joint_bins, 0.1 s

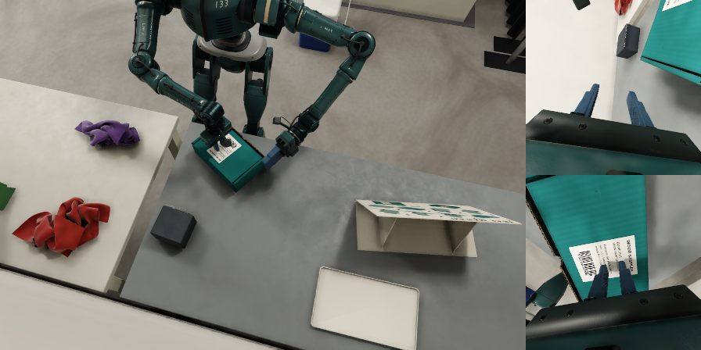R joints 74 -9 -88 65 73 -87 12, 447 122 106, 2 0 -100, 89 -46 2, 20. L joints 68 83 -105 108 -105 -22 89, 502 326 171, 85 -48 -21, -19 10 -98, 50. Torso joints 420. Base. Camera 1041 487 1289, -40 -13 -91, -29 96 -1

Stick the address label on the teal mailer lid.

127 126 127 133 127 127 135 46 128 128 128 128 128 128 128 116 128 128 128 128
